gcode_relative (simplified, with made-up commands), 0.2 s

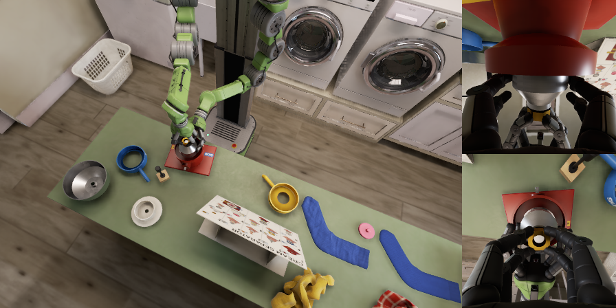R 606 52 183, 0 0 -100, 17 -99 0, 14, tips 19 -14 145, 18 15 145, -18 14 145, -18 -14 145. L 606 50 135, 96 4 -27, -4 100 0, 78, tips 18 48 146, 18 -46 146, -18 -57 145, -18 57 145. Base. Camera 981 417 1080, -40 -15 -90, -41 91 3

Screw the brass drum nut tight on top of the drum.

T1 G91 G1 X0.0 Y0.0 Z0.0 A0.0 B0.0 C-2.3 S14.6
T1 M100 (thumb) 0.0 -8.1 2.0
T1 M100 (index) -1.0 13.2 4.1
T1 M100 (middle) -1.0 12.1 4.0
T1 M100 (ring) -1.0 -13.2 4.2
T2 G91 G1 X0.0 Y0.0 Z0.0 A0.0 B0.0 C0.0 S63.5
